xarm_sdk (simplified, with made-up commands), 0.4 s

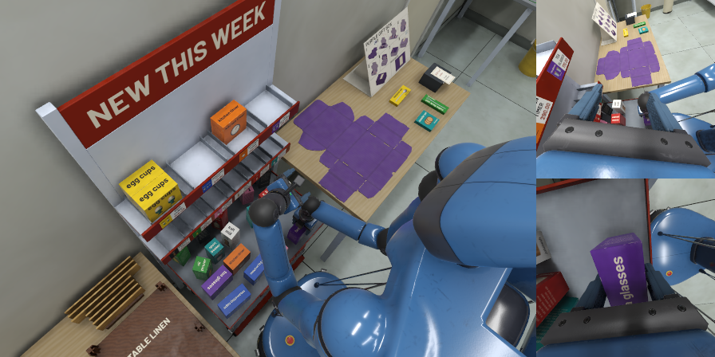R 366 -179 751, 0 0 -100, -100 0 0, 65. L 404 -86 1233, 8 -84 -54, -91 16 -37, 79. Base. Camera 191 387 2160, 28 -40 -87, -74 -67 7
right.set_servo_cartesian([366.0, -179.5, 751.3, -180.0, 0.0, -89.9])
right.set_gripper_position(588)
left.set_servo_cartesian([404.2, -86.3, 1233.0, -145.3, -48.9, -127.3])
left.set_gripper_position(712)
base.move(0.0, 0.0, 0.0)

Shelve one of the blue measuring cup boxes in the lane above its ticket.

right.set_servo_cartesian([366.1, -179.6, 754.3, -179.9, 0.0, -89.9])
right.set_gripper_position(657)
left.set_servo_cartesian([404.1, -86.2, 1233.0, -145.3, -48.9, -127.3])
base.move(0.1, -0.1, 0.0)
